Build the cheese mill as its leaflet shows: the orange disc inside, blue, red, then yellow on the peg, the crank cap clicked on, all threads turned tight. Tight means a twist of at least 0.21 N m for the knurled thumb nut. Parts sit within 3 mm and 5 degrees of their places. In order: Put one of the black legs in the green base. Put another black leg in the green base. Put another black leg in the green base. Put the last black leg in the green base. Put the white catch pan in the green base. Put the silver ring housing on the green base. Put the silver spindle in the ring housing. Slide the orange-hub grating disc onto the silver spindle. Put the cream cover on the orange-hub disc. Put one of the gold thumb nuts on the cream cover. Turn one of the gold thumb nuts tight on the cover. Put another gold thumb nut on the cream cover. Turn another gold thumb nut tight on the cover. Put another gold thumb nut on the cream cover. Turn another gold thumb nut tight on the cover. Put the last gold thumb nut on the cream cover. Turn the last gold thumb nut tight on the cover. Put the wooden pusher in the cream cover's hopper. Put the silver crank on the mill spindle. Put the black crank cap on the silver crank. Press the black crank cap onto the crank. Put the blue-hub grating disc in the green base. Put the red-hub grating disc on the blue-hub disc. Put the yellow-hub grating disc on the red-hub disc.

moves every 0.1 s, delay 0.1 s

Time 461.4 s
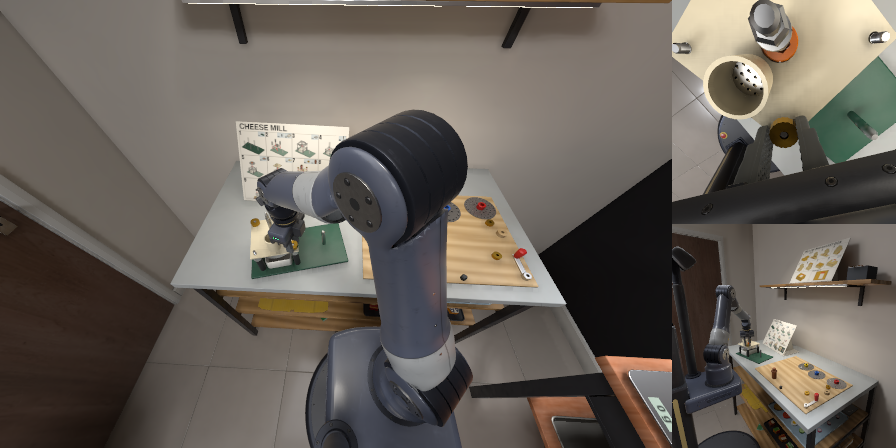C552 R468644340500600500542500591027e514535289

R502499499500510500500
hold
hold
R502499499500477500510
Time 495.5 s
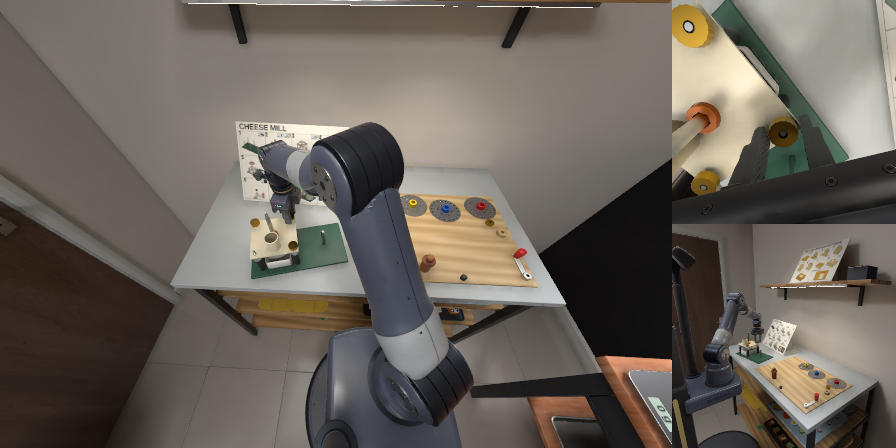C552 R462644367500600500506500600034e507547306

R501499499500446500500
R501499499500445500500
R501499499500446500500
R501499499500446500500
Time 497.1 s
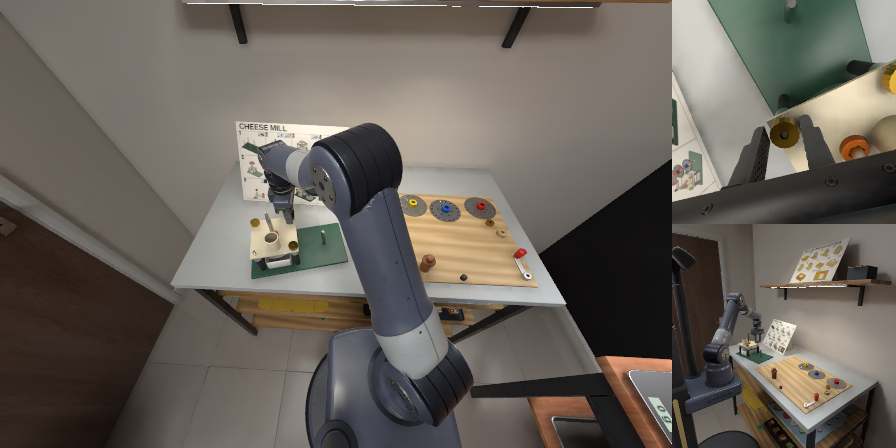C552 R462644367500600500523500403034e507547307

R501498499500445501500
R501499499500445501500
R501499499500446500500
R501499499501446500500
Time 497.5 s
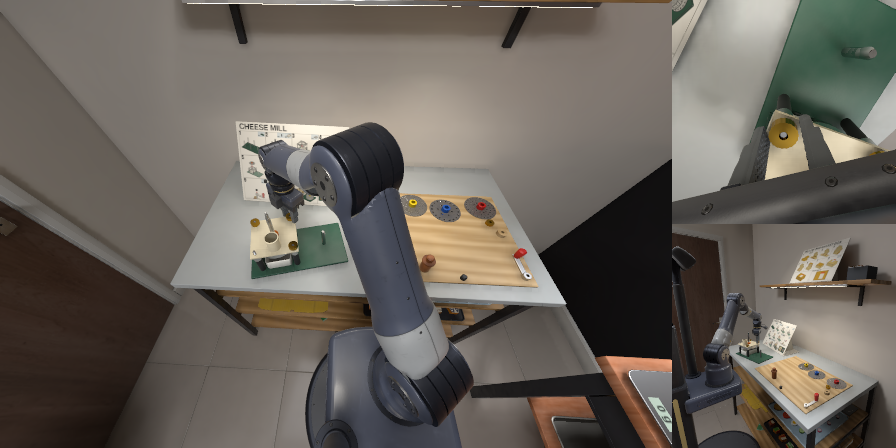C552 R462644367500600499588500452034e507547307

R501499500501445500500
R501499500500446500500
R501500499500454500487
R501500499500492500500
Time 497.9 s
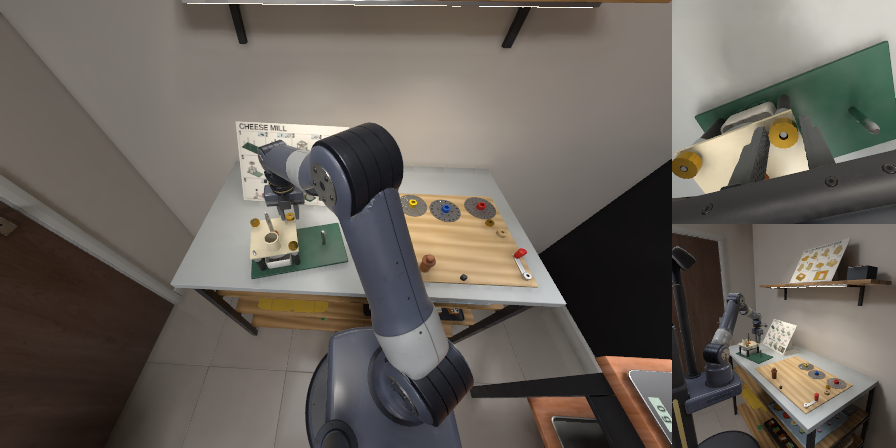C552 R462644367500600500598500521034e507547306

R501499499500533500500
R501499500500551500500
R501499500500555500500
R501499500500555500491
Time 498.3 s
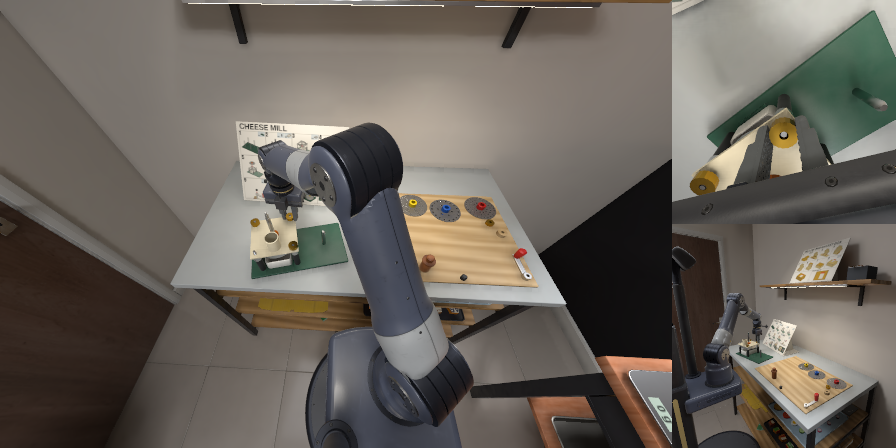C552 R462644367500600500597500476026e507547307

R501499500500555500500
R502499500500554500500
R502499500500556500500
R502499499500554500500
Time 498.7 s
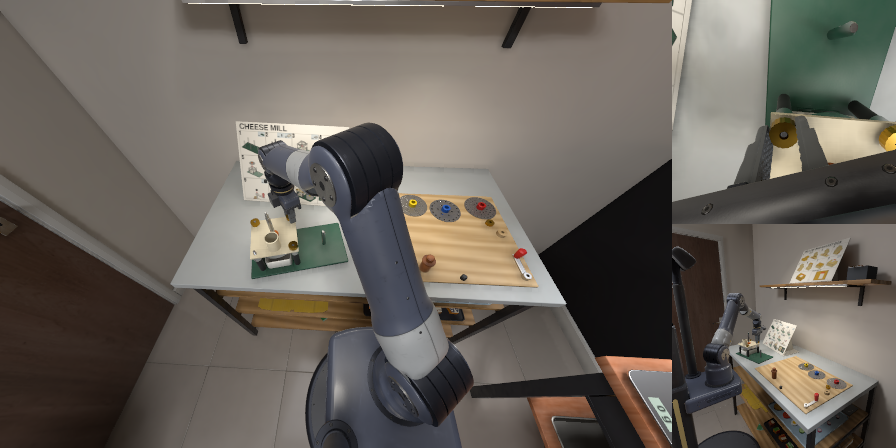C552 R462644367500600500538500407026e507547307

R502499499500555500500
R502499499500555500500
R502499499500554500500
R502499499500555500500
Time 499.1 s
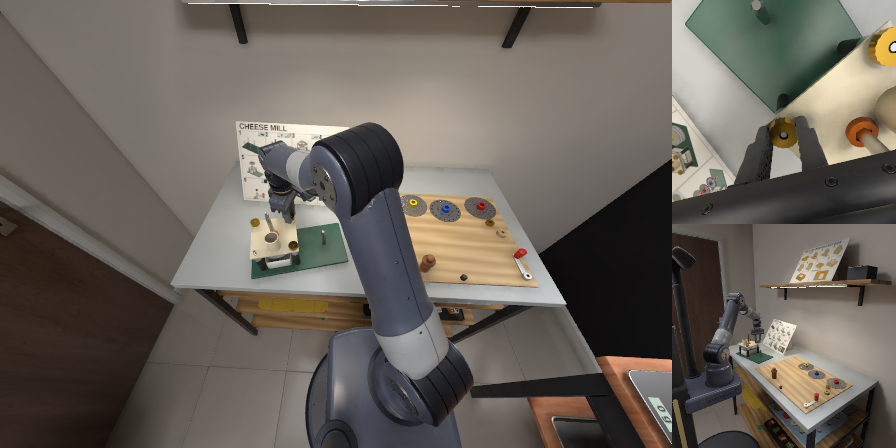C552 R462644367500600500457500410026e507547306

R502499499500555500500
R502499499500555500500
R502499499500555500500
R502499499500554500500
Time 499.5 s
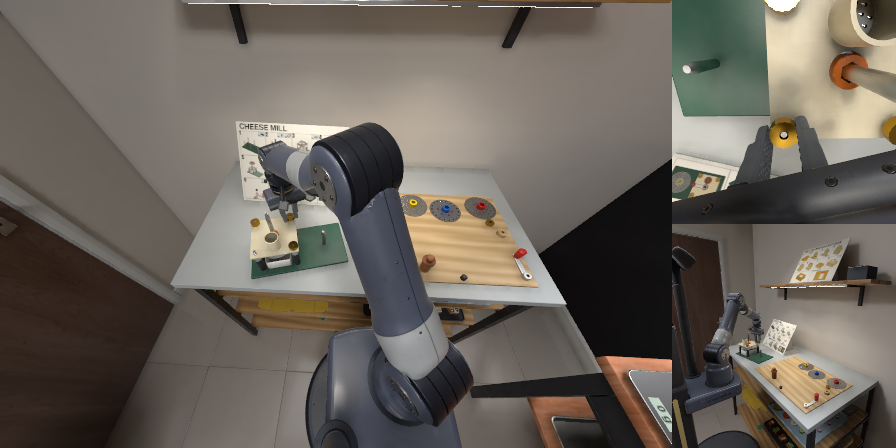C552 R462645367500600500407500462026e507547306

R501499499500554500500
R501499499500555500500
R501499499500554500500
R501499499500554500500
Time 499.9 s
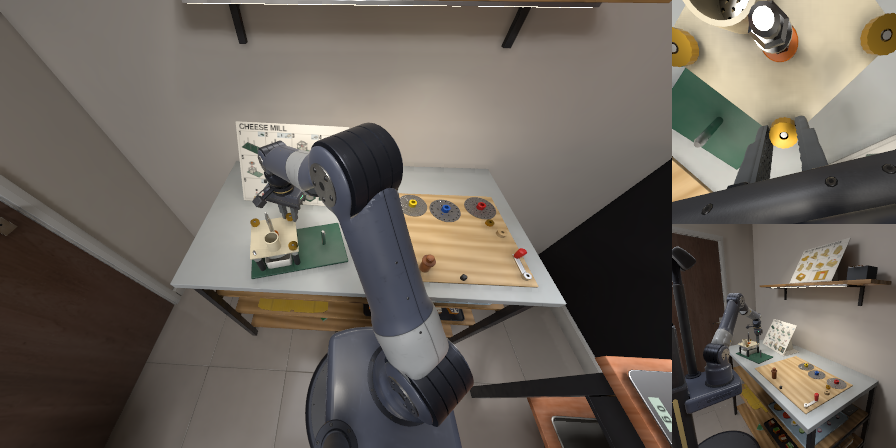C552 R462645367500600500409500542026e507547306

R501499499500555501500
R501499499500555501500
R501499499500555500500
R501499499500554500500
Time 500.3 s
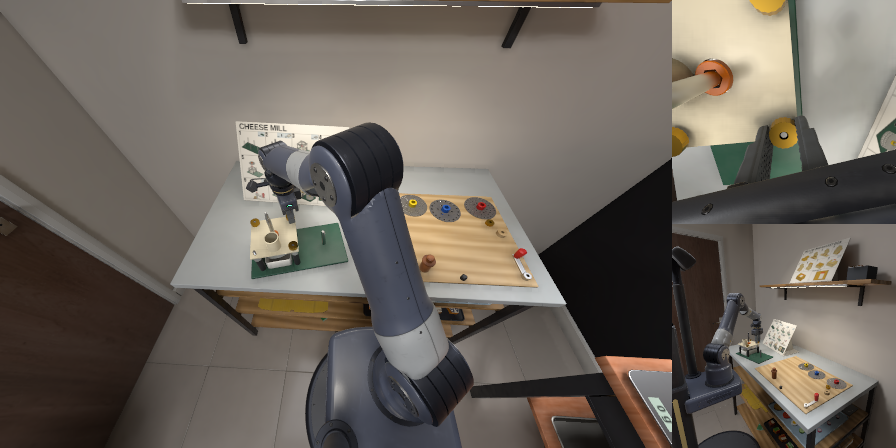C552 R462645367500600500480500598026e507547306

R501499499500556500500
R501499499500555500500
R501499499500550500500
R501499500500531500500
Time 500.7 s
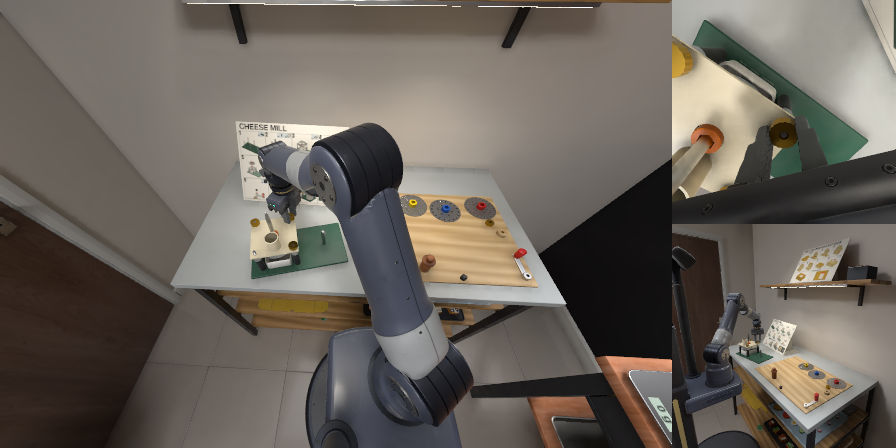C552 R462645367500600500551500586026e507547306

hold
R501499500500502500500
hold
hold
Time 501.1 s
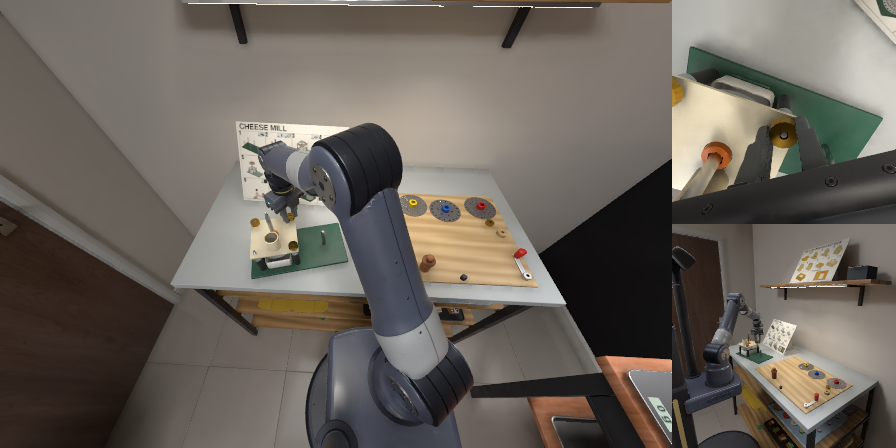C552 R462645367500600500566500575026e507547307

R501499499500477500510
R501499499500454500508
R501499499500446500500
R501499499500445500500
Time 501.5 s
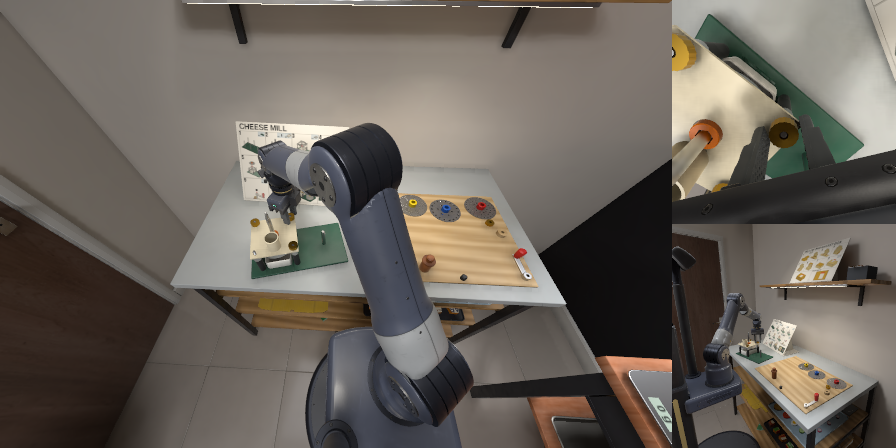C552 R462645367500600500516500599034e507547307

R501499499500446501500
R501499499500446501500
R501499500500445500500
R501499500500445500500
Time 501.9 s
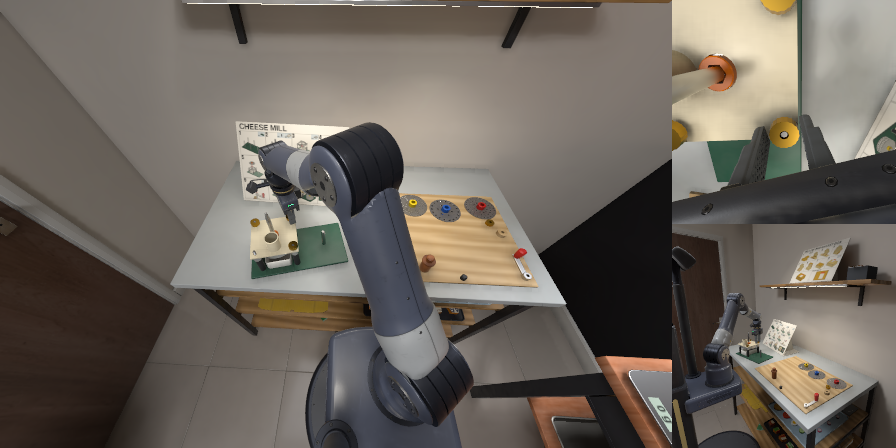C552 R462645367500600500447500585034e507547306

R501500499500445500500
R501499499500446500500
R501499499500445500500
R501499499500445500500
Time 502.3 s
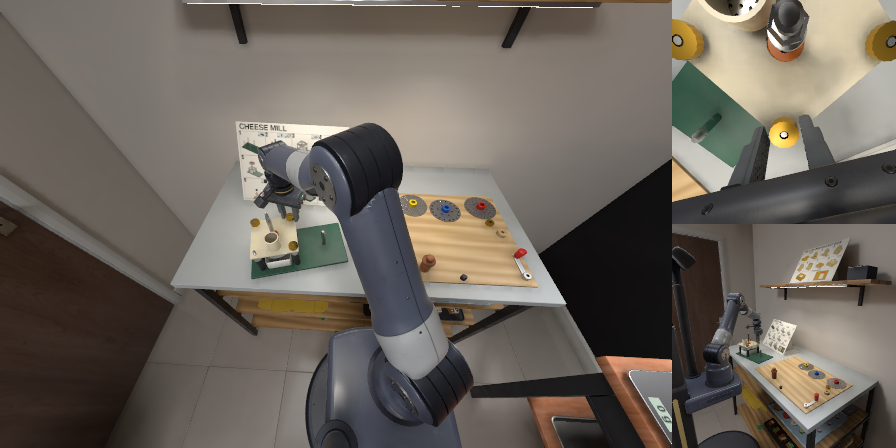C552 R462645367500600500400500507034e507547307

R501499499500445500500
R501499499500446500500
R501499499500445500500
R501499500500446500500
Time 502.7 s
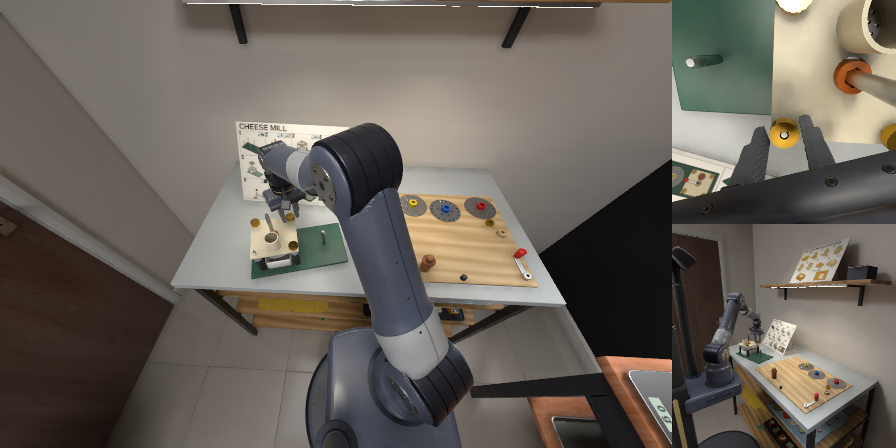C552 R462645367500600500421500439034e507547307

R501500500500446500500
R501500499500445500500
R501499499500446500500
R501499499500446501500
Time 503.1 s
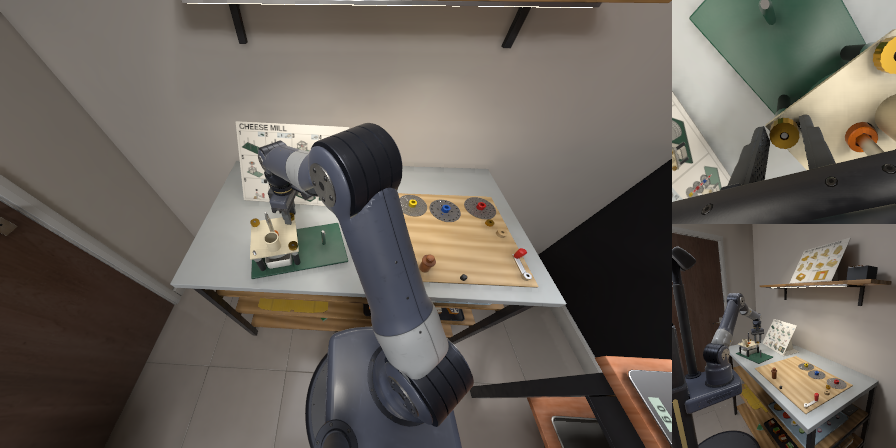C552 R462645367500600500503500400034e507547307

R501499499500446501500
R501499499501446500500
R501499499501446500500
R501499499500445500500
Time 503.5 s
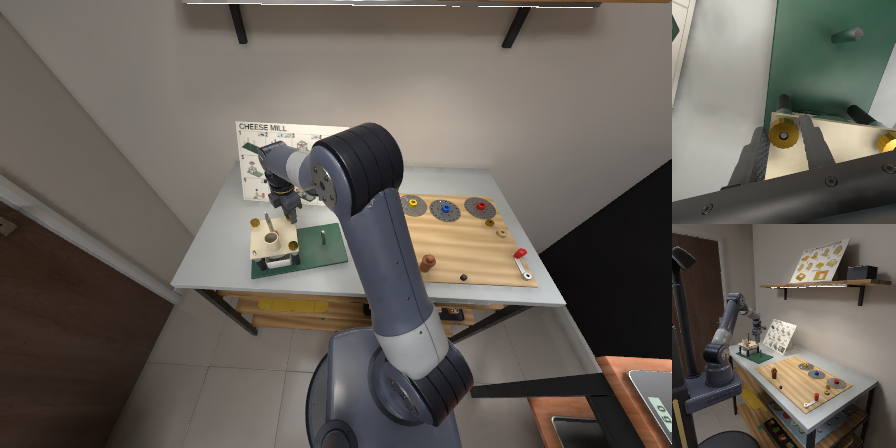C552 R462645367500600500569500428034e507547306

R501499500500446500500
R501499500500446500500
R501499499500446500500
R501500499500454500486
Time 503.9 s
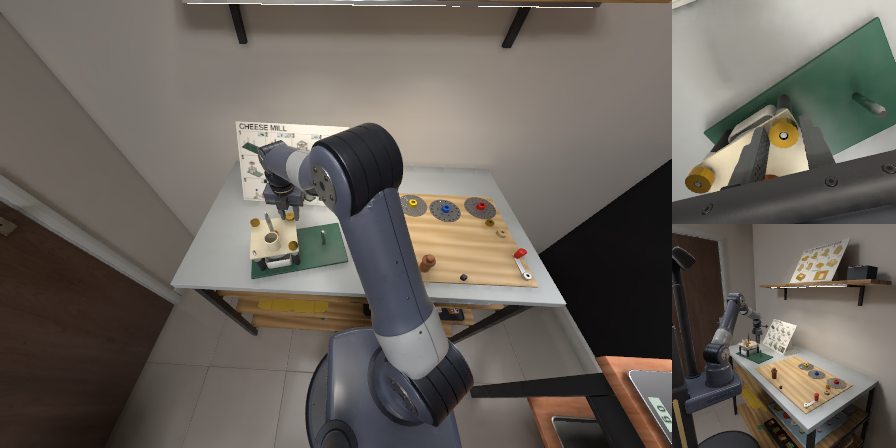C552 R462644367500600500600500502034e507547307

R501500499500492500500
R501499499500533500500
R501499500500551500500
R501499500501555500500
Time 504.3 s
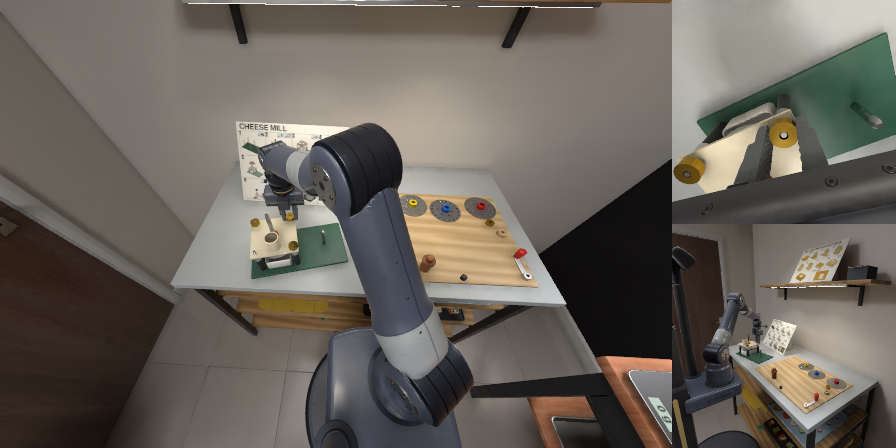C552 R462645367500600499599500486026e507547307

R501499500501555500491
R501499499500555500500
R501499499500555500500
R501499499500555500500
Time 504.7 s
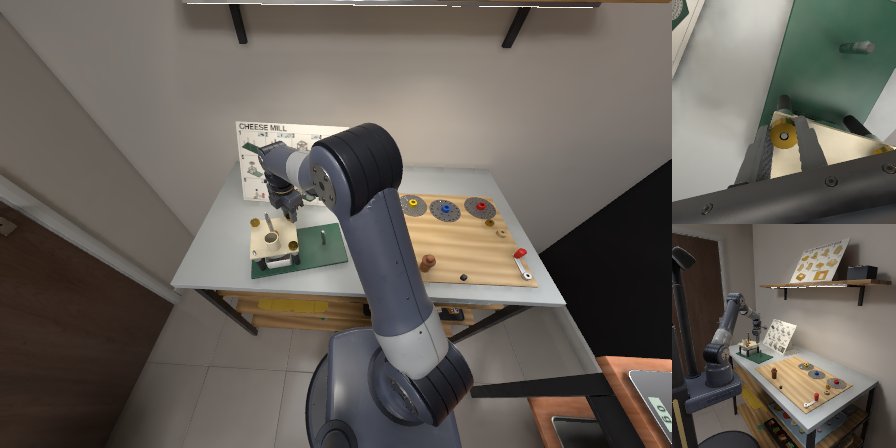C552 R462645367500600500564500423025e507547307

R501499499500554500500
R501499499500556500504
R501499499500556500500
R501499499500554500500
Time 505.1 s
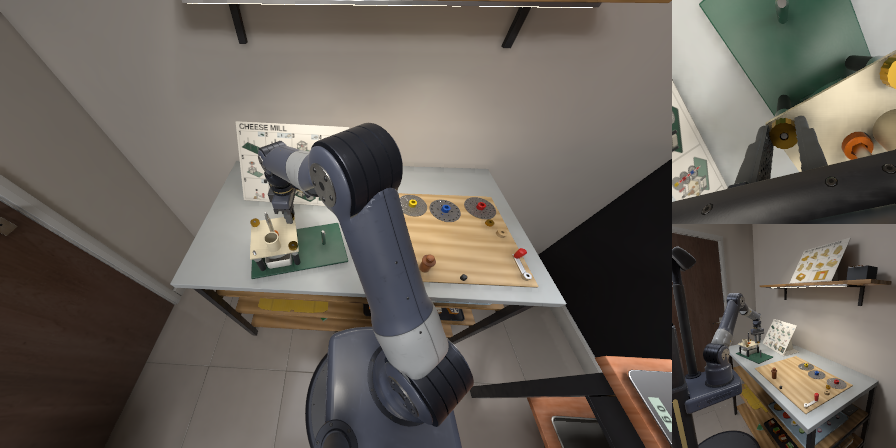C552 R462645367500600500486500401025e507547307

R501499500500554500500
R501499500500555500500
R501499500500554500500
R501499500500554500500
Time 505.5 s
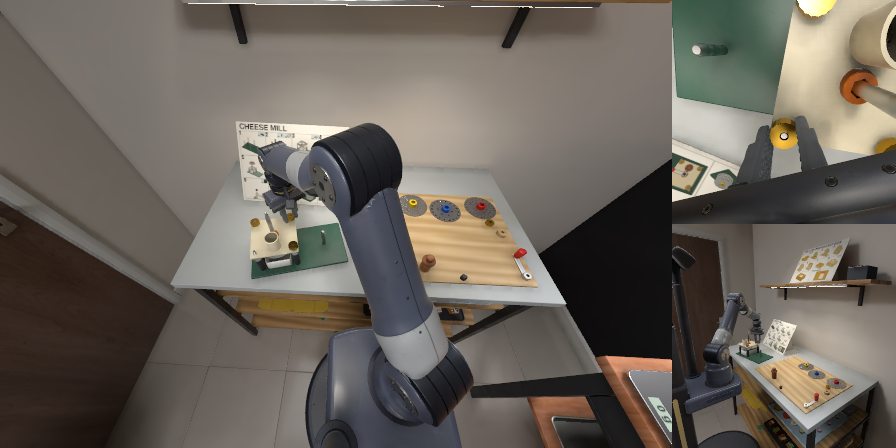C552 R462645367500600500412500452025e507547307

R501499500500555500500
R501499500501554500500
R501499500501555500500
R501499500500555500500
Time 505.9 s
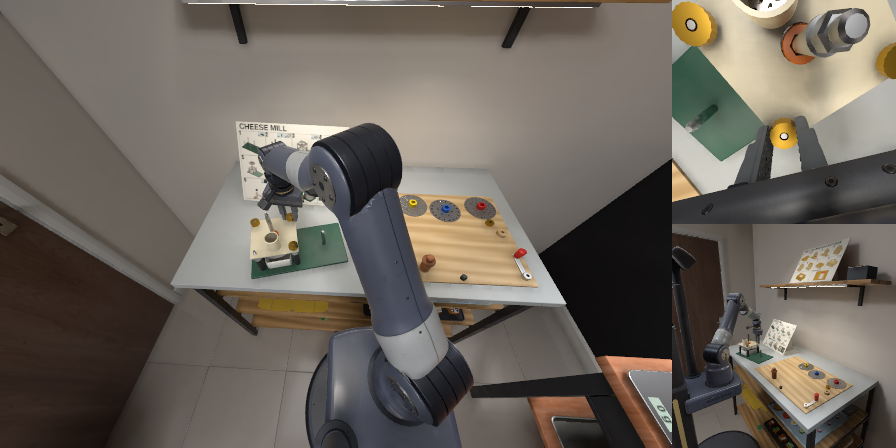C552 R462645367500600500406500533025e507547307

R502499500500555500500
R502499500500554500500
R502499500500554500500
R502499500500555500500
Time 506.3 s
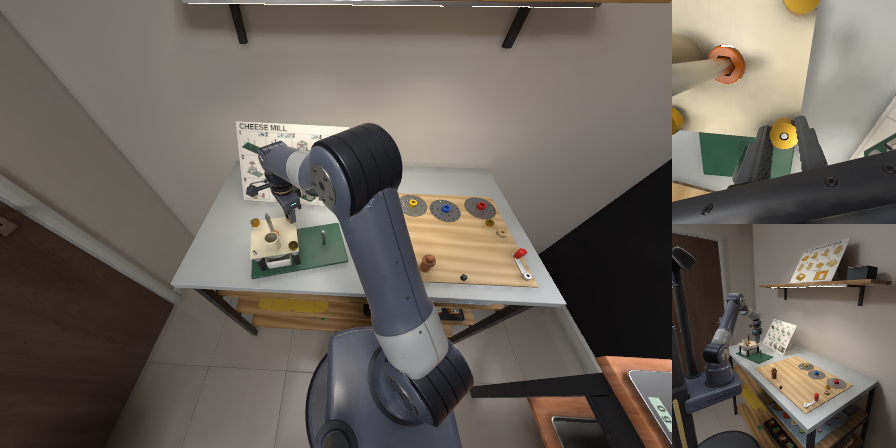C552 R462645367500600500452500588025e507547307

R502499500500555500500
R502499500500555500500
R502499499500555500500
R502499499500551500500
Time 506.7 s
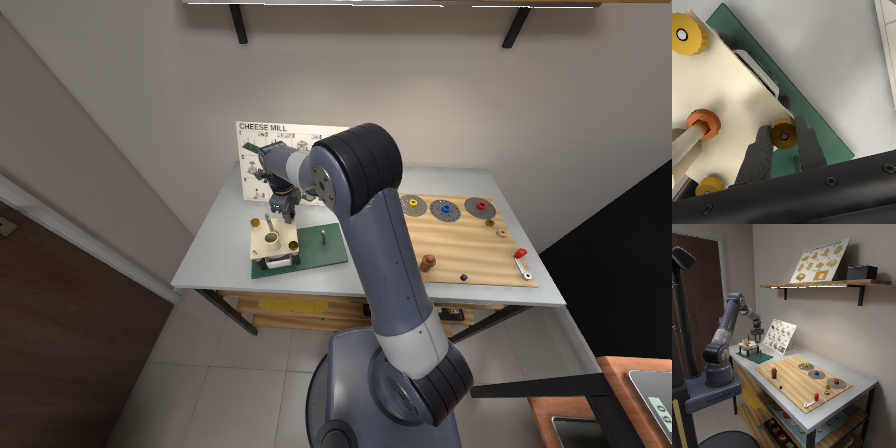C552 R462645367500600500532500595025e507547307

R502499499500532500500
R502499499500512500500
hold
hold
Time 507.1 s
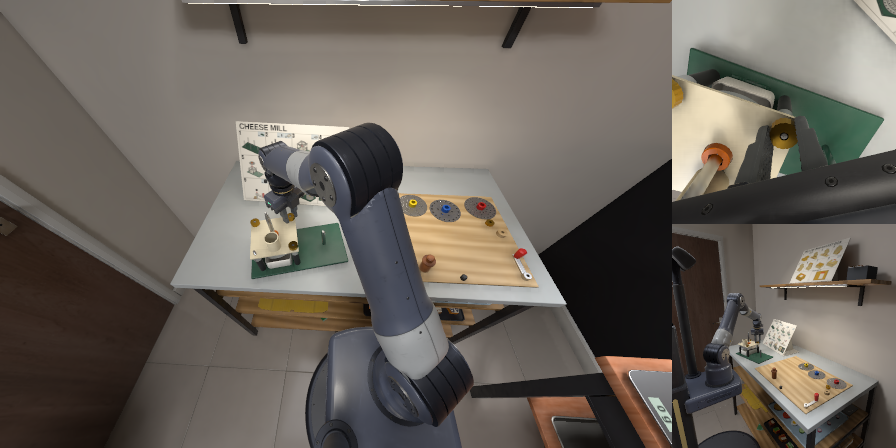C552 R462645367500600500566500575025e507547307

R502499499500476500510
R502499499500453500508
R501499499500445500500
R501499499501445500500
